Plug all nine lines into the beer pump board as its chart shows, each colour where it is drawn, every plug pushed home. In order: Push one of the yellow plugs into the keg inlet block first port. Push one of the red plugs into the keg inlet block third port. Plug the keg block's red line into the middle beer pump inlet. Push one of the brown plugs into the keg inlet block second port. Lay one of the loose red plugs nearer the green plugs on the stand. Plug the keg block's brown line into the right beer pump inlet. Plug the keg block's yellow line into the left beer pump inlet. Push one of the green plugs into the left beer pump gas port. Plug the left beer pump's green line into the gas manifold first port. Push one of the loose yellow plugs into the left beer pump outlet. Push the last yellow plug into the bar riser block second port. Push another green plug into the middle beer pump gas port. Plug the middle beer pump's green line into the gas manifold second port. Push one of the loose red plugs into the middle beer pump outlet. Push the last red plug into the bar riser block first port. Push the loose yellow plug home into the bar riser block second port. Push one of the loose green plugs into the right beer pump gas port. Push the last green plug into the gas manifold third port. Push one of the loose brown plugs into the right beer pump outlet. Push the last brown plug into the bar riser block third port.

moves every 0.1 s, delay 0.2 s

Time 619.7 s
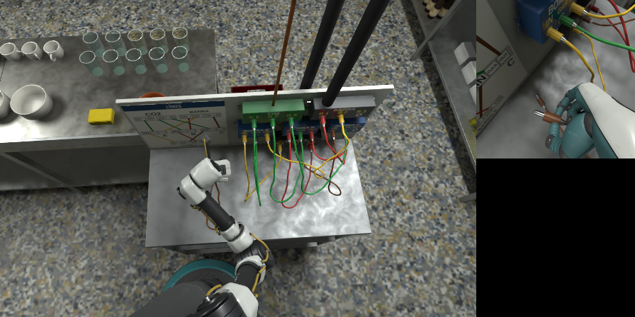C569 R474751337450584522584541534002t518534606i519558608m507545563r490543556l478542550e515737258

R504467505500471489500i502489494l501500500
R497466504500471492500r500499500l501499501
R492465501499471494500
R487465498498470496500
R484464495497469498500t501510495m500500501
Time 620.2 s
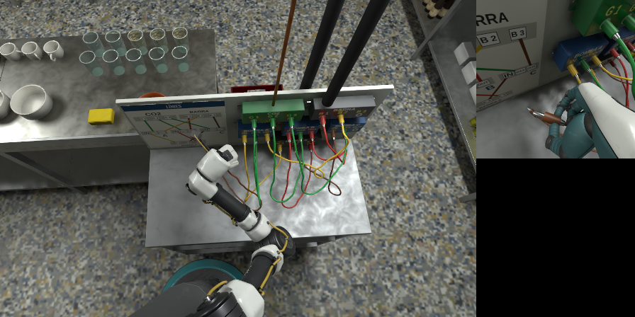C569 R477737338461592501564527572003t518533606i518558608m507545562r490543555l478542550e527725268

R481463492497469500500
R480463489497470501500t502511494i503488493
R479462486497470503500t502514493i503486492
R478460484496470505500t502516491i501484490
R478457483496470507500t503518490i499482488
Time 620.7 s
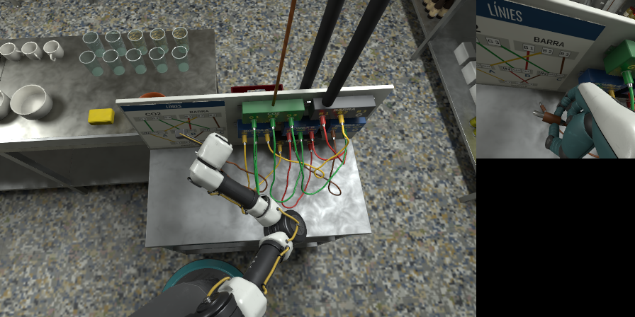C569 R470720334468592478521529593003t518534606i523558608m507545562r490543555l478542550e531712278

R478454482496471510500t504520488i503481487
R479448484495474515500t504522486i504479485
R479443487493478519500
R478441491491483524500
R476443493489488526500t504521487
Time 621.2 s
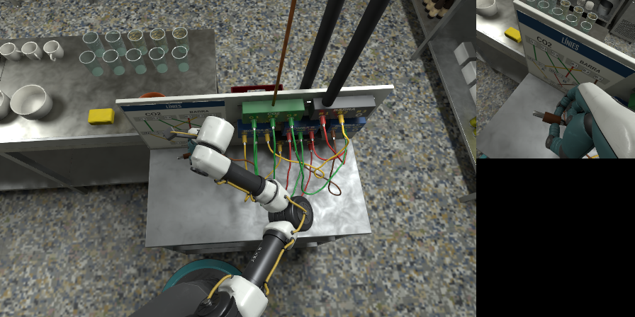C569 R460698325470585457471534589002t518534606i518558607m507545562r490543555l478542550e533697285

R474447493488490528500
R473452491488490528500
R472457488488489527500
R472460485488489526500
R474463483489489523500
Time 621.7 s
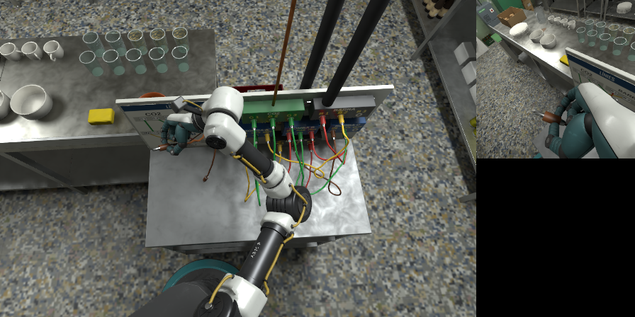C569 R447670320448554434436528572002t519534606i518558607m507545562r490543555l478542550e529693290

R477466482490489522500
R479468480491488521500
R481469478491488521500t502519489i504481487
R483469477491487520500
R484470476491487519500t502517491i504483489
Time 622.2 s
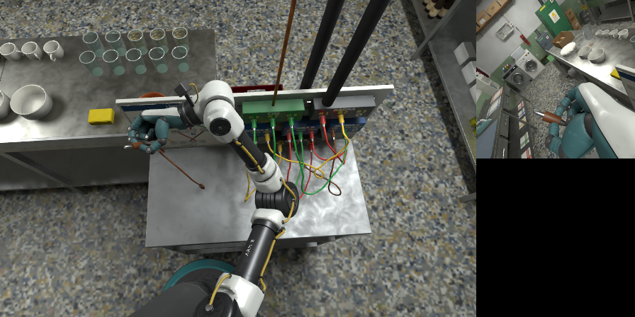C569 R437655311449525418418513556002t519534606i518558607m507545562r490543555l478542550e521696293

R487473477492488518500t502514493i503485491
R490476479493489516500t502515492i503484490
R494484486495493510500t502518490i504482488
Rt502520488i504481486
Rt503519489i504481487
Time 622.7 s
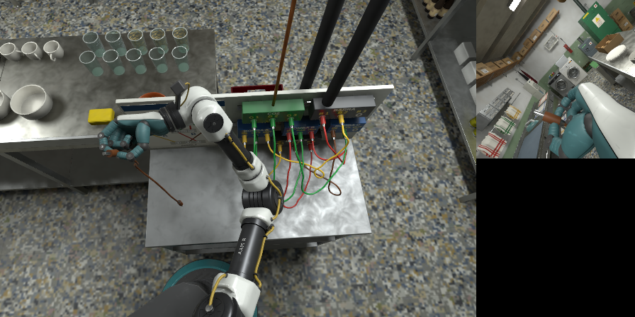C569 R431640301463499407407492537003t518534606i519558608m507545562r490543555l478542550e512700295

Rt502515492i503485490m500500499r500501499l500501500
Rt502510496i502489494l500501499
Rt501509496
R499498498i502489494l500500501
Rt501510495m500500501r500500501
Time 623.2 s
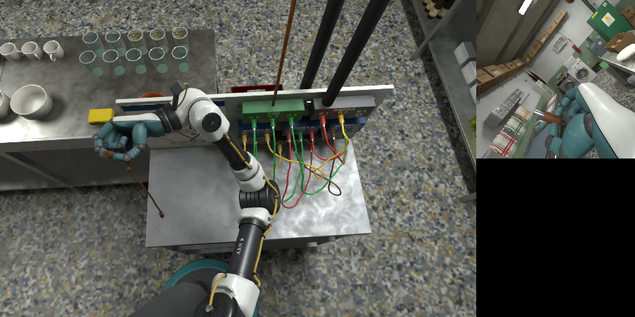C569 R431640300464498407407492536003t518533606i519558608m507545562r490544555l478543550e512700294

hold
hold
hold
hold
hold
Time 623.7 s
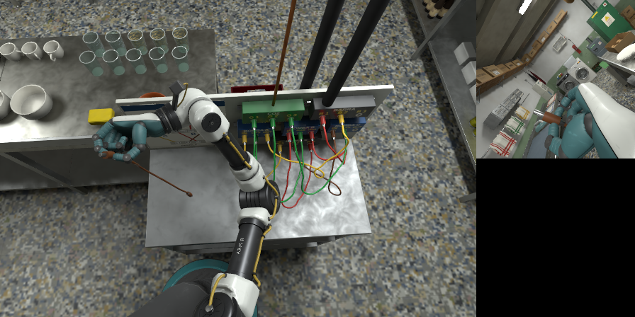C569 R431640300464498407407492536003t518533606i518558608m507545562r490544556l477543551e512700295

hold
hold
hold
hold
hold
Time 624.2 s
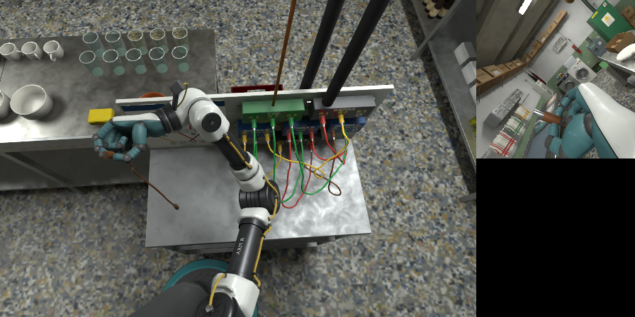C569 R431640300464498407407492536003t518533606i518558608m507545563r490544556l477543551e512700295

B498497497
B496492494
B493487490
B490483487
B487478484
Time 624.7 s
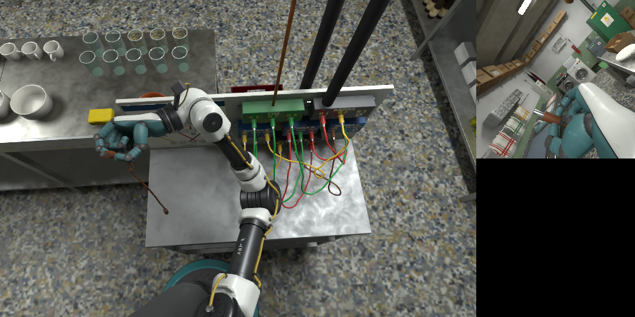C569 R434640301463498407408492537003t518533606i518558608m507545563r490544556l477543551e518700294

B485474480
B483471477
B481469475
B480466474
B479464472
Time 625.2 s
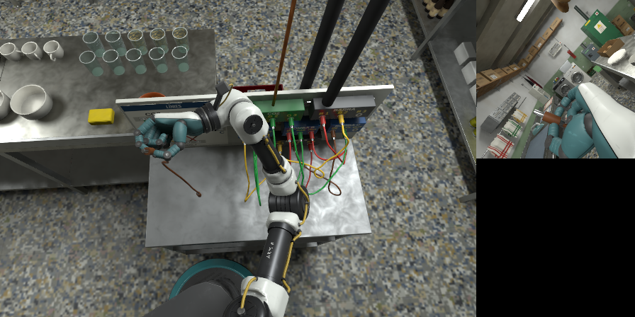C569 R457640303456498410410492544003t518533606i518558608m507545563r490544556l477543551e541700289

B478463471
B477461470
B477461470
B477462470
B477463471
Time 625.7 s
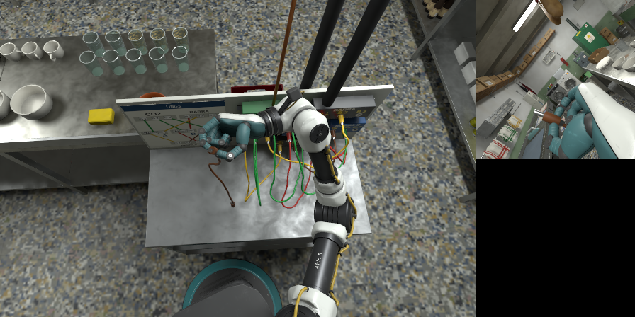C569 R491640303447498415416492553003t518533606i518558608m507545563r490544556l477543551e573700281

B479465473
B480466474
B482469476
B483472478
B486476481
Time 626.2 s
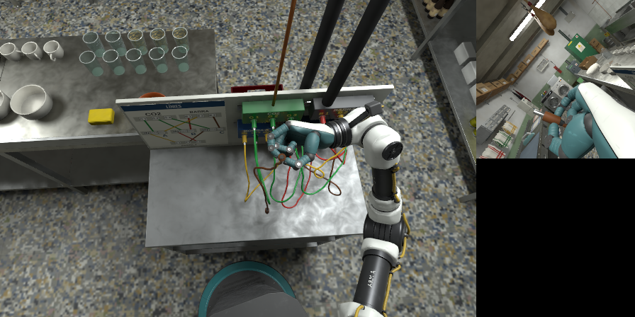C569 R524640299439498421421492561003t518533606i518558608m507545563r490544556l477543551e602700269

B488480484
B491484488
B493488491
B496493495
hold
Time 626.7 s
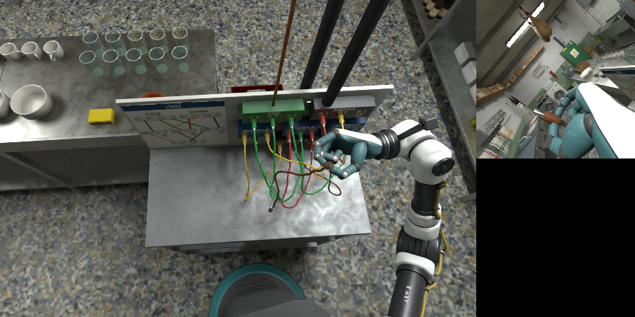C569 R543640295434498425425492566003t518533606i518558608m507545563r490544556l477543551e617700262

hold
hold
hold
hold
hold
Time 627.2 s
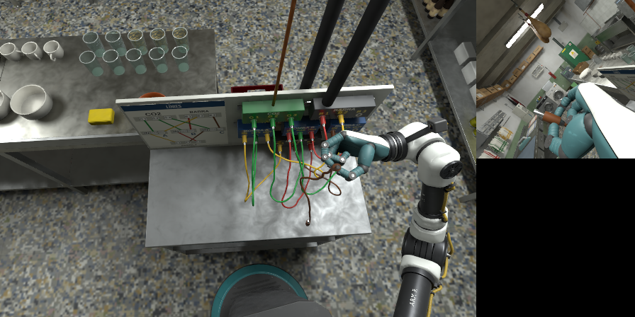C569 R544640295434498425426492566003t518533606i518558608m507545563r490544556l477543551e619700261

hold
hold
hold
hold
hold
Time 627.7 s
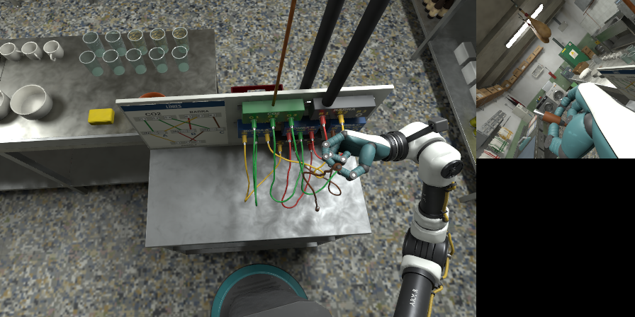C569 R545640295433498425426492566003t518533606i518558608m507545563r490544556l477543551e619700261

hold
hold
hold
hold
hold
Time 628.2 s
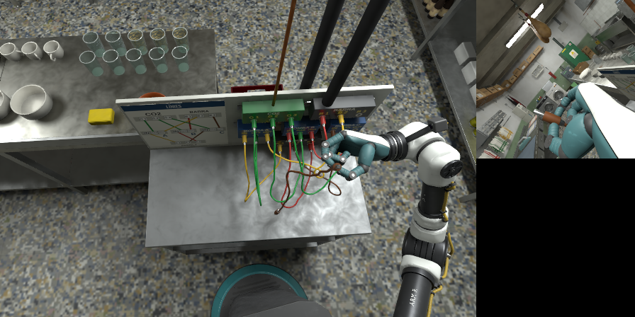C569 R545640295434498425426492566003t518533606i518558608m507545563r490544556l477543551e619700261

hold
hold
hold
hold
hold
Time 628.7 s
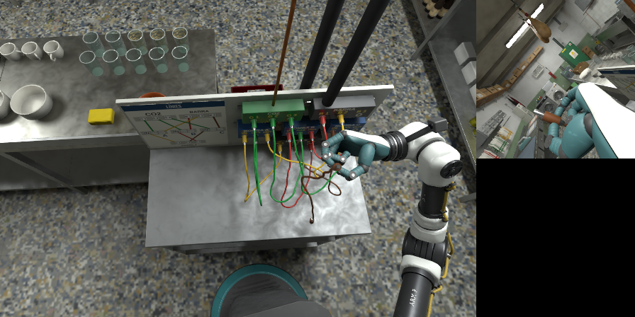C569 R545640295434498425426492566003t518533606i518558608m507545563r490544556l477543551e619700261

hold
hold
hold
hold
hold
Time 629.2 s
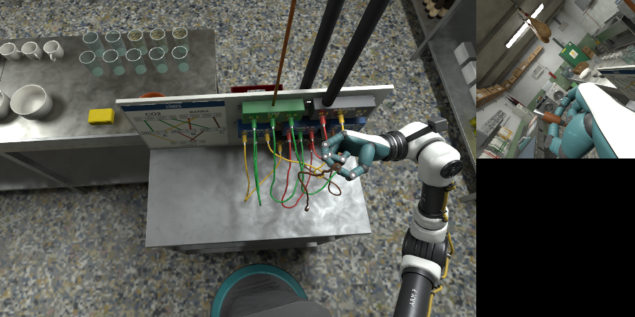C569 R545640295434498425426492566003t518533606i518558608m507545563r490544556l477543551e619700261

hold
hold
hold
hold
hold
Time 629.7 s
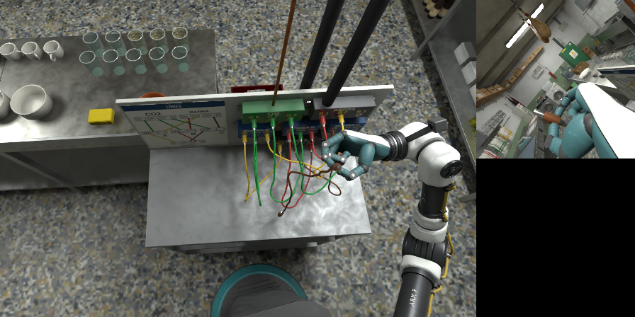C569 R545640295434498425426492566003t518533606i518558608m507545563r490544556l477543551e619700261

hold
hold
hold
hold
hold
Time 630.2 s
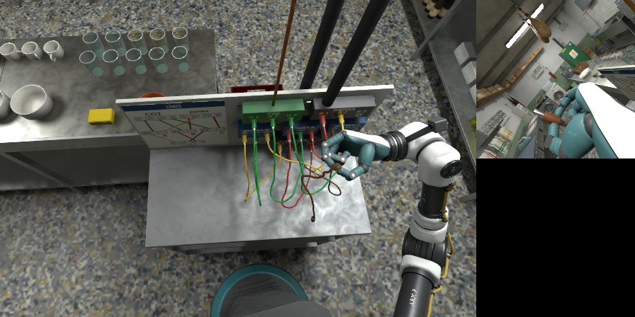C569 R545640295434498425426492566003t518533606i518558608m507545563r490544556l477543551e619700261

hold
hold
hold
hold
hold
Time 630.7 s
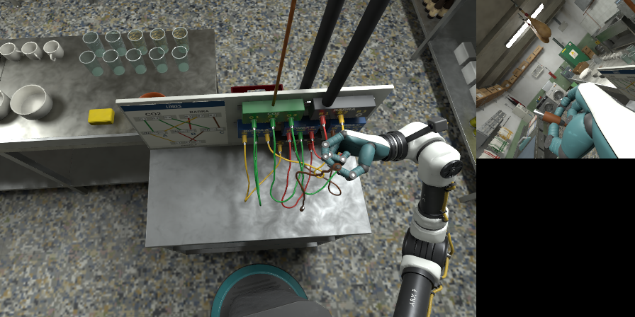C569 R545640295434498425426492566003t518533606i518558608m507545563r490544556l477543551e619700261

hold
hold
hold
hold
hold
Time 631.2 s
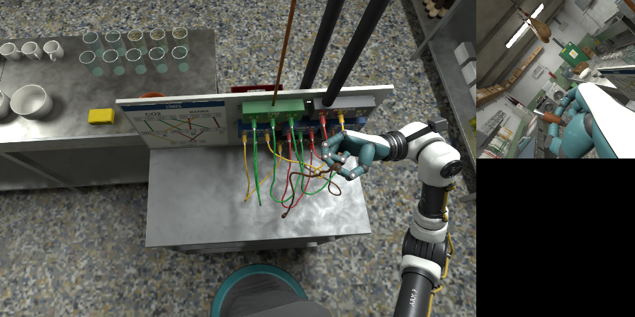C569 R545640295434498425426492566003t518533606i518558608m507545563r490544556l477543551e619700261

hold
hold
hold
hold
hold
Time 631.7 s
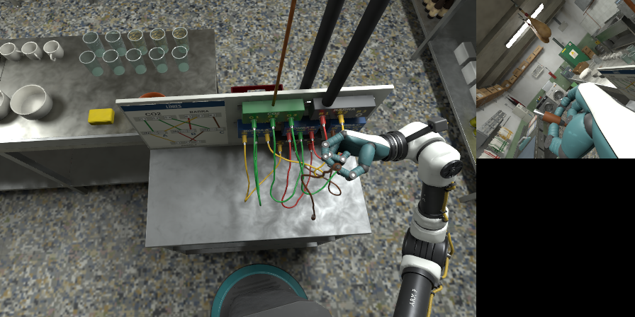C569 R545640295434498425426492566003t518533606i518558608m507545563r490544556l477543551e619700261

hold
hold
hold
hold
hold
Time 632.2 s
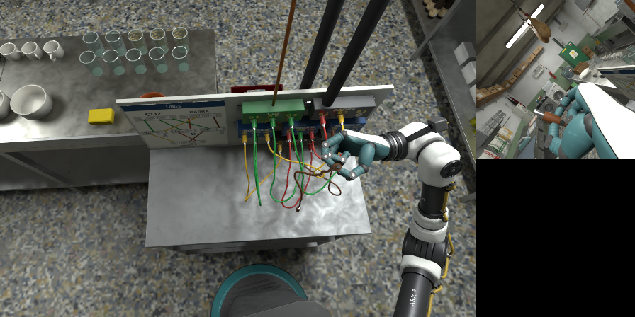C569 R545640295434498425426492566003t518533606i518558608m507545563r490544556l477543551e619700261

hold
hold
hold
hold
hold
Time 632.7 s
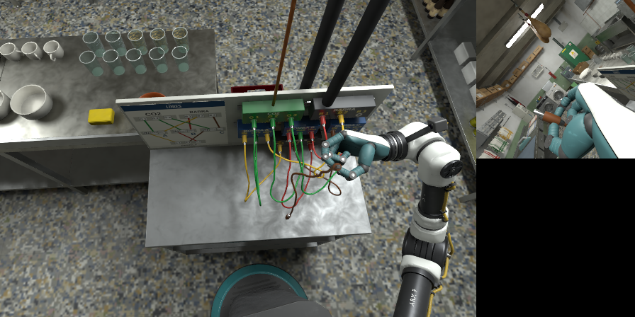C569 R545640295434498425426492566003t518533606i518558608m507545563r490544556l477543551e619700261

hold
hold
hold
hold
hold
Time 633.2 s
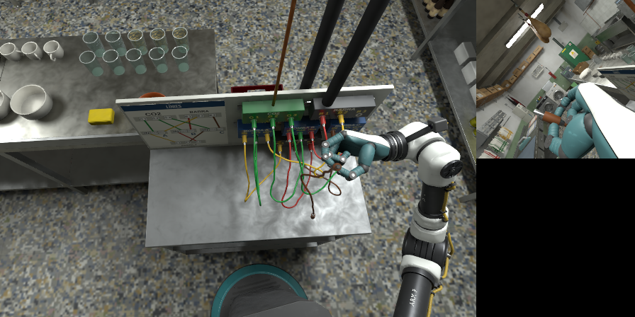C569 R545640295434498425426492566003t518533606i518558608m507545563r490544556l477543551e619700261

hold
hold
hold
hold
hold
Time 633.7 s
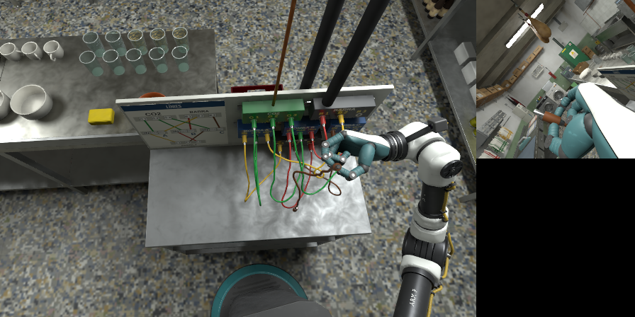C569 R545640295434498425426492566003t518533606i518558608m507545563r490544556l477543551e619700261

hold
Rt500510495i502489493l501499500
hold
hold
hold
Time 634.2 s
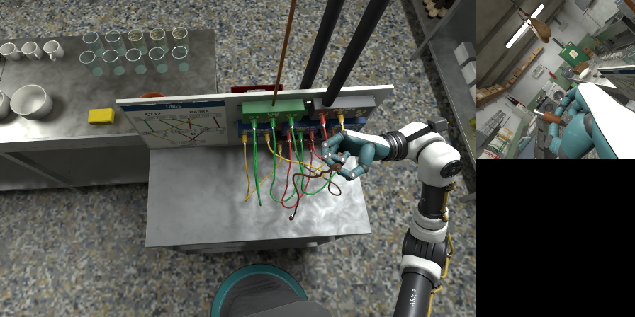C569 R545640295434498425426492566003t518533606i518558608m507545563r490544556l478542551e619700261

hold
hold
hold
hold
hold
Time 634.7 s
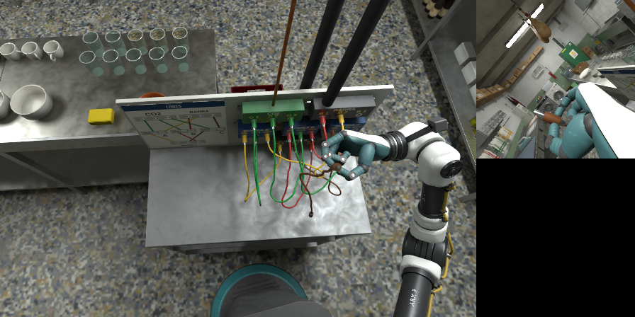C569 R545640295434498425426492566003t518533606i518558607m507545563r490544556l478542551e619700261

R500503499499501499500
R501507499497502498500
R502511499496503497500
R503513499496504497500
R503514500496504496500
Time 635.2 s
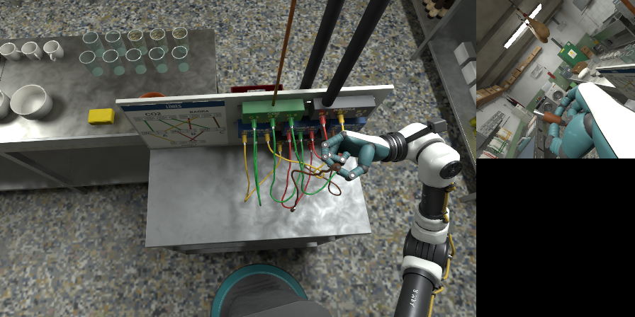C569 R545643295432497427427496568003t518533606i518558607m507545563r490544556l478542551e621700259

R502515500495504496500
R502515500495503495500
R502515500495503495500
R503515500496503495500
R503515501496503494500
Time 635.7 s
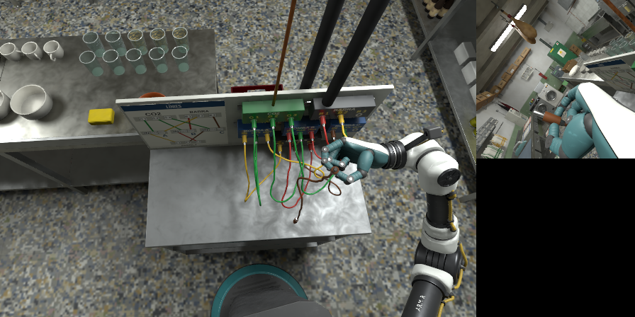C569 R547650296428496431431505572003t518533606i518558607m507545563r490544556l478542551e628700253

R503514501496503494500
R503513501496503494500
R503512501496503495500
R504512502496503494500
R507518505495504492500
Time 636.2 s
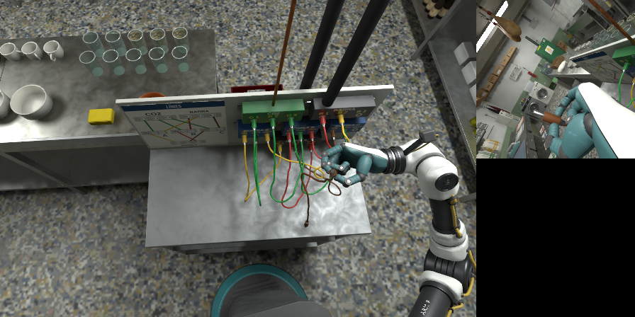C569 R549658297424498436436518575003t518533606i518558607m507545563r490544556l478542551e632699248

R513525509493505488500
R522533514491507483500
R530536520489509479500t501511495i502488493
R538537525488511476500t502513493i503486491
R543535528487512476500t502516492i504484490
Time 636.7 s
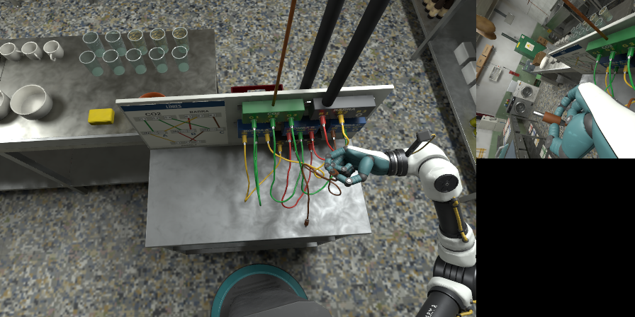C569 R556670302419506442448537577003t518533606i518558607m507545563r490544556l478542551e637696244

R547533528486513476500t502518490i504482488
R548532527485514477500t503520488i505481486
R548532524486516478500t503522487i505479485
R547533523487518479500
R545536523490521480500
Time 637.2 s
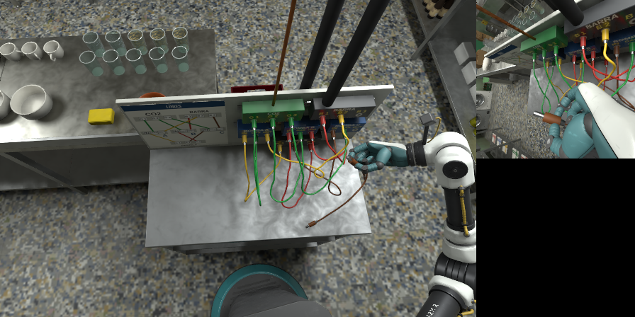C569 R578688316414526456485568572003t517534606i519558607m507545563r490544556l478542551e634697247

R541540524493523480500
R534544525496524480500
R529546526497524481500
R523547527499525482500
R519546526500526483500
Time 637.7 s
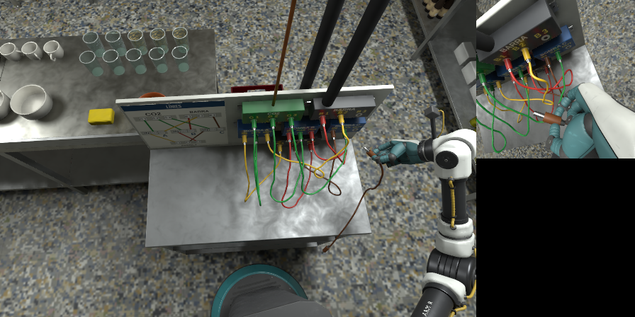C569 R599709329415550483532575558002t517534606i519557607m507545563r490544556l478542551e630702248

R514545524500527483500
R510543522501527484500
R504540520501527486500
R499536519502526488500
R494532518502524491500
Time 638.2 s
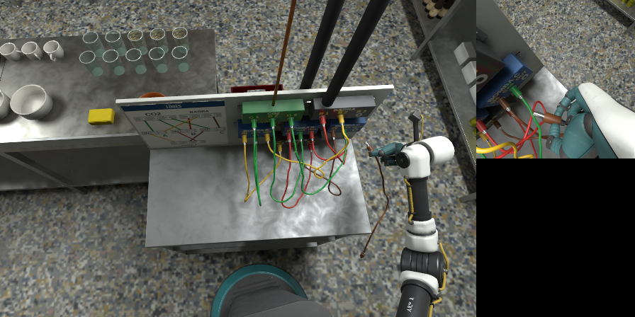C569 R608732343431571516571561534002t517534606i519557607m507545563r490544556l478542551e616716251

R491527519502521493500
R490522522502516495500
R491516523501510496500
R494509516
R496502506
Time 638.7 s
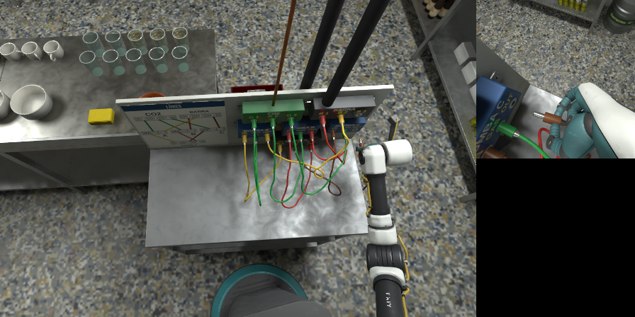C569 R607747353450578538586551508002t516534606i519557607m507545563r490544556l478542551e597723257

Rt504520488i504481487
Rt504516491i503484491m500500499r500500499l500501499
Rt503512494i502488494
Rt503510496i501490495
R498498500500501500500
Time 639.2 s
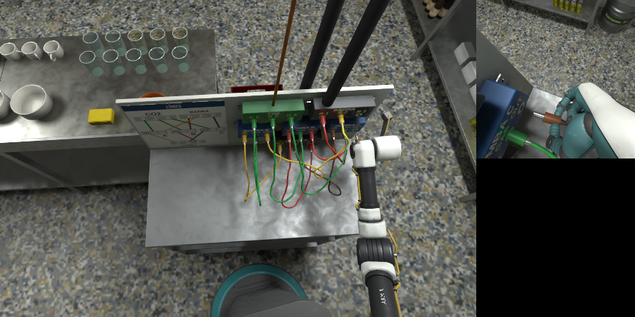C569 R606749356452579539586550506003t518534606i519558608m507545562r490544555l478542550e595723258

R499498499t502510495l501499501
hold
hold
hold
hold
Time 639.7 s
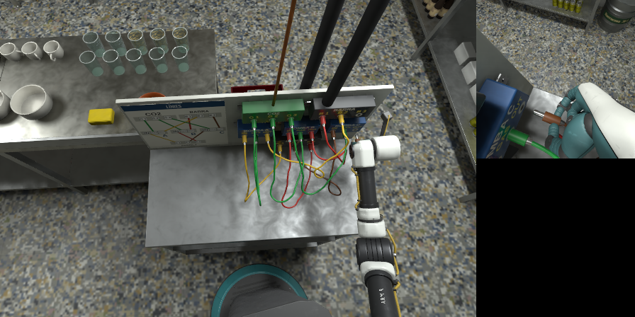C569 R606749356452578539586550505003t518533606i518558608m507545562r490544555l478542551e595723258

hold
hold
hold
hold
hold
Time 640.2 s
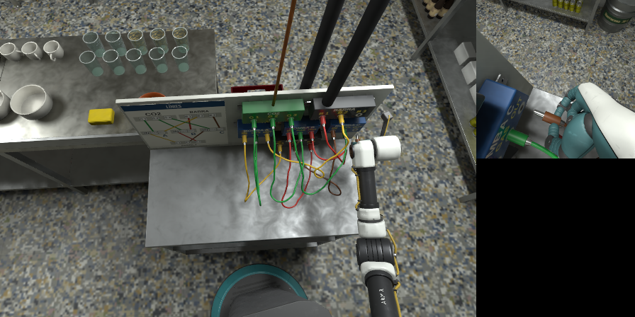C569 R606749356452578539586550505003t518533606i518558608m507545562r490544555l478542551e595723258

hold
hold
hold
hold
hold
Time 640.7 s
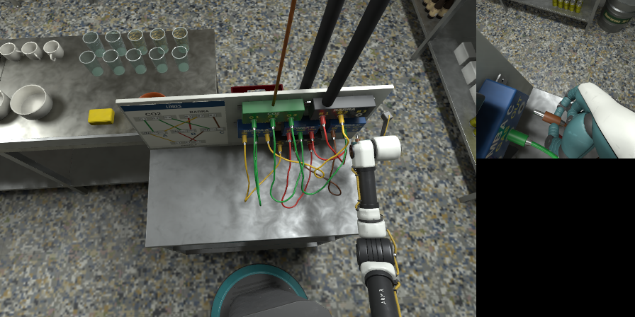C569 R606749356452578539586550505003t518533606i518558608m507545562r490544555l478542551e595723258

hold
hold
hold
hold
hold
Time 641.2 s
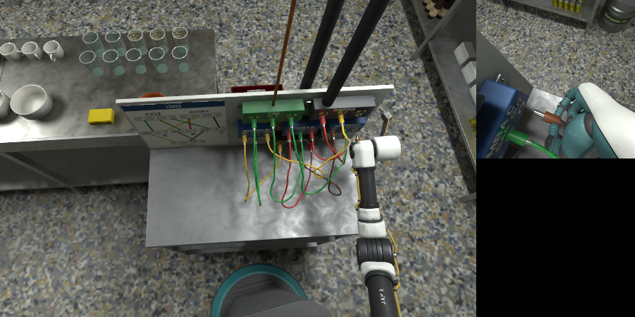C569 R606749356452578539586550505003t518533606i518558608m507545562r490544555l478542551e595723258

hold
hold
hold
hold
hold
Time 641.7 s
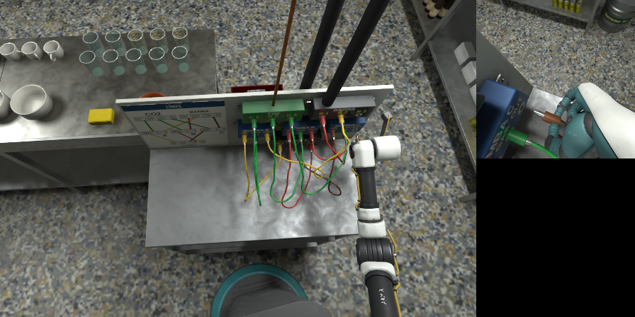C569 R606749356452578539586550505003t518533606i518558608m507545562r490544555l478542551e595723258

hold
hold
hold
hold
hold
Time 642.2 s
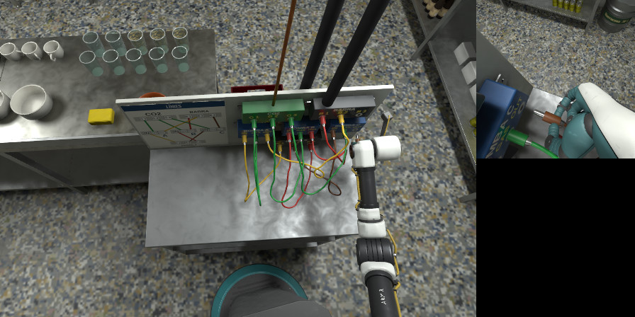C569 R606749356452578539586550505003t518533606i518558608m507545562r490544555l478542551e595723258

hold
hold
hold
hold
hold
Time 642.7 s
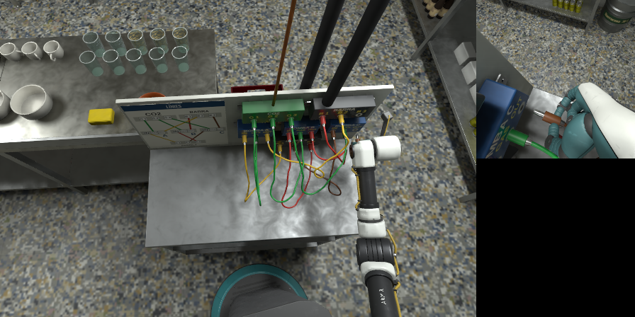C569 R606749356452578539586550505003t518533606i518558608m507545562r490544555l478542551e595723258

hold
hold
hold
hold
hold
